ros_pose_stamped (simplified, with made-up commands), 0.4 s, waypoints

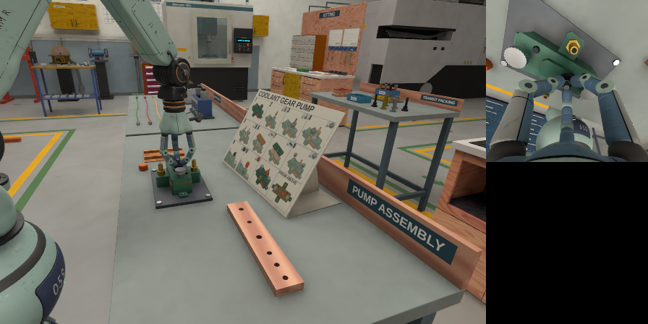R 345 250 91, 0 0 -100, 2 -100 0, 11, tips 0 -13 145, 12 8 145, -12 7 145. Base. Camera 263 -536 409, 32 87 -38, 94 -33 2
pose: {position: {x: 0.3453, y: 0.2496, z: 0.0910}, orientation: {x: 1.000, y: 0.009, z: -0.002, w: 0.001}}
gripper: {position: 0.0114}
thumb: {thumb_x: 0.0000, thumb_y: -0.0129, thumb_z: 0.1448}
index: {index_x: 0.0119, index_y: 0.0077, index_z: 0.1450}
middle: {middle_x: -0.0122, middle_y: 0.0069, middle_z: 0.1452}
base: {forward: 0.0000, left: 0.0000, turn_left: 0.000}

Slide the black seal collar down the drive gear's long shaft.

pose: {position: {x: 0.3444, y: 0.2495, z: 0.0994}, orientation: {x: 1.000, y: 0.004, z: -0.002, w: -0.003}}
gripper: {position: 0.0349}
thumb: {thumb_x: 0.0000, thumb_y: -0.0262, thumb_z: 0.1467}
index: {index_x: 0.0214, index_y: 0.0121, index_z: 0.1470}
middle: {middle_x: -0.0217, middle_y: 0.0124, middle_z: 0.1467}
base: {forward: -0.0002, left: 0.0000, turn_left: 0.000}
